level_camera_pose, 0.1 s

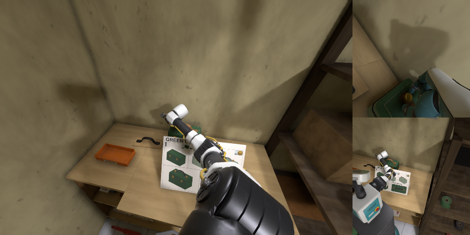R -12 623 724, -1 100 0, -19 0 98, 13, tips 16 27 125, 15 68 126, 7 43 66, -10 41 59, -21 40 53. Base. Head -54 37. Camera 1568, 0 60 80, 100 0 0
R497656431499600500481500598013t500500500i500500500m500500500r500500500l500500500 B500500500 E500500

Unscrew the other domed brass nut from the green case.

R497656431500600500525500597014t500499500m499500506r500499506l500500503
